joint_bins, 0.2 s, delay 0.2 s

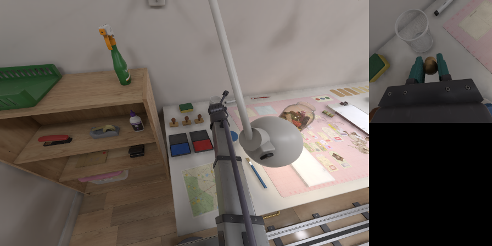R joints -77 136 141 -22 -43 -151, 283 778 94, 42 65 -63, 84 -54 0, 28. Torso joints 491. Base. Camera -30 247 618, 12 65 -75, 98 -19 0

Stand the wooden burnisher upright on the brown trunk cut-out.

139 123 123 126 128 131 0 128 128 128 128
